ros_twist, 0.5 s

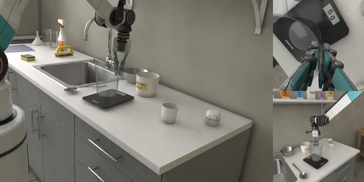R 640 107 162, -4 3 -100, 77 -63 -6, 8. Camera -135 -877 514, 64 69 -34, 75 -65 7

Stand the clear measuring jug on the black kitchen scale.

twist: {linear: {x: 0.001, y: 0.003, z: -0.004}, angular: {x: 0.01, y: 0.01, z: 0.00}}
gripper: {position: 0.000}
